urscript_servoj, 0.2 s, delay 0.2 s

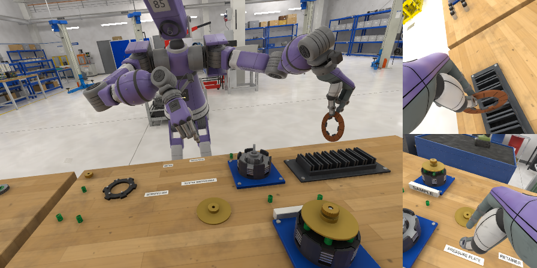R joints 92 27 -73 106 44 -74 84, 533 46 168, 0 37 -93, 100 0 0, 10, tips 15 29 124, 15 64 126, 6 44 74, -10 40 66. L joints 93 52 -49 69 36 -114 96, 545 488 208, 5 -11 -99, 13 -99 11, 0, tips 15 -41 124, 17 -55 125, 7 -45 62, -10 -43 56. Torso joints 469. Base. Camera 1115 47 440, -91 2 -41, 7 99 -9
servoj([1.6112, 0.4639, -1.2758, 1.8484, 0.7684, -1.2894, 1.4588]) # right
rq_move(230) # right
set_thumb([0.015, 0.029, 0.124]) # right
set_index([0.015, 0.064, 0.126]) # right
set_middle([0.006, 0.044, 0.074]) # right
set_ring([-0.010, 0.040, 0.066]) # right
servoj([1.6158, 0.9014, -0.8569, 1.2087, 0.6331, -1.9821, 1.6760]) # left
rq_move(255) # left
set_thumb([0.015, -0.041, 0.124]) # left
set_index([0.017, -0.055, 0.125]) # left
set_middle([0.007, -0.045, 0.062]) # left
set_ring([-0.010, -0.043, 0.056]) # left
set_torso([0.469])
set_base([0.000, 0.000, 0.0000])

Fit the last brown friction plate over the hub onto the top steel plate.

rq_move(231) # right
set_middle([0.006, 0.044, 0.075]) # right
set_ring([-0.010, 0.040, 0.067]) # right
servoj([1.5638, 0.9639, -0.7602, 1.2816, 0.9132, -1.9637, 1.8955]) # left
set_thumb([0.016, -0.050, 0.121]) # left
set_index([0.018, -0.046, 0.122]) # left
set_base([0.000, 0.000, 0.0001])
